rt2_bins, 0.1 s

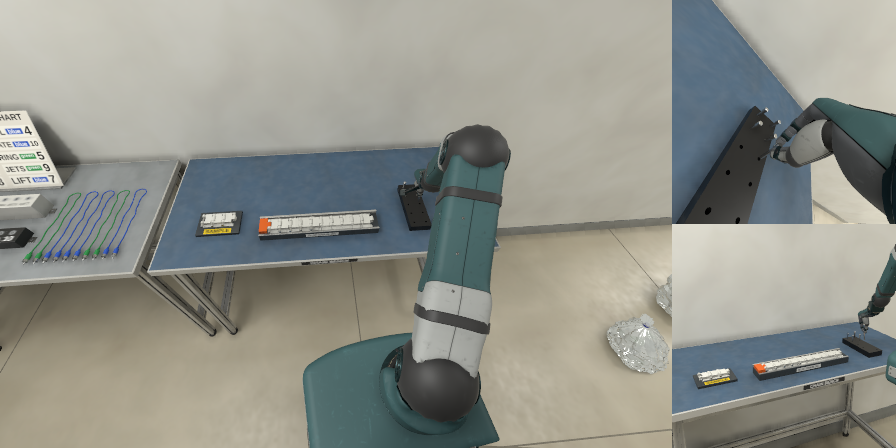R 669 -285 966, 7 -20 -98, 96 -24 12, 0, tips 15 37 125, 16 57 126, 6 45 65. Base. Camera 14 158 1713, 60 -12 -79, -19 -98 0

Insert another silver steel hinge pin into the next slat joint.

0 122 149 131 105 137 159 255 128 128 128 128 128 128 128 128 128 128 128 128
